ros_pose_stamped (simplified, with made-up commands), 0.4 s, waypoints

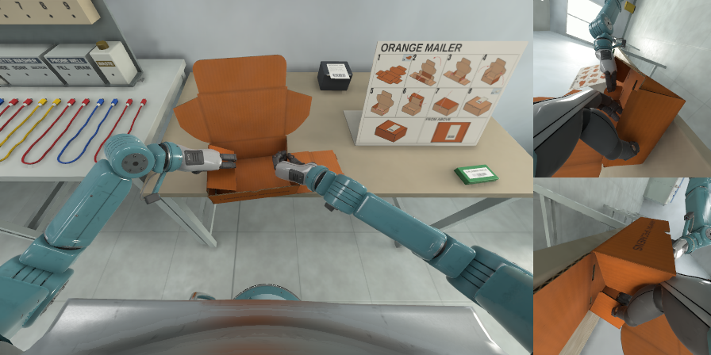R 525 -51 55, 93 3 -36, -4 100 0, 0, tips 16 39 123, 21 51 124, 6 51 124. L 480 149 59, 50 -4 -87, -13 98 -12, 58, tips 15 -17 124, 20 -93 125, 4 -87 125. Base. Head 1 57. Camera 154 1 501, 55 1 -84, 2 -100 0
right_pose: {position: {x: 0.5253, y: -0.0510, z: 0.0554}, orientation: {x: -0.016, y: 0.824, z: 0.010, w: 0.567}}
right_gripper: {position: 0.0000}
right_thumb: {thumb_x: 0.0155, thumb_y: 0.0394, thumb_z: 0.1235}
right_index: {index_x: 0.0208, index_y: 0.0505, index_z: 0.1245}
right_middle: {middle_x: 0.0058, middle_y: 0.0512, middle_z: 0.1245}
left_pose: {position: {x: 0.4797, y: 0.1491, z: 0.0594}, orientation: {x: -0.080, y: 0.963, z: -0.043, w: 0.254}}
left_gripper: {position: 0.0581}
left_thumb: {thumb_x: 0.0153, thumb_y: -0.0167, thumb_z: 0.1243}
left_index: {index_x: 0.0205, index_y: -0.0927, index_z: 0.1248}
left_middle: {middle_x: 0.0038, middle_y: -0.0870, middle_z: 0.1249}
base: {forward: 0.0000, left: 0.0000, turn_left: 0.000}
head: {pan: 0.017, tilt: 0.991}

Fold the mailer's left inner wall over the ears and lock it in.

right_pose: {position: {x: 0.5287, y: -0.0544, z: 0.0421}, orientation: {x: -0.015, y: 0.808, z: 0.012, w: 0.588}}
right_thumb: {thumb_x: 0.0212, thumb_y: 0.0764, thumb_z: 0.1016}
right_index: {index_x: 0.0188, index_y: 0.0268, index_z: 0.1106}
right_middle: {middle_x: 0.0049, middle_y: 0.0398, middle_z: 0.1173}
left_pose: {position: {x: 0.4937, y: 0.1540, z: 0.0331}, orientation: {x: -0.074, y: 0.951, z: 0.023, w: 0.299}}
left_gripper: {position: 0.0487}
left_thumb: {thumb_x: 0.0154, thumb_y: -0.0216, thumb_z: 0.1233}
left_index: {index_x: 0.0212, index_y: -0.0856, index_z: 0.1255}
left_middle: {middle_x: 0.0037, middle_y: -0.0836, middle_z: 0.1248}
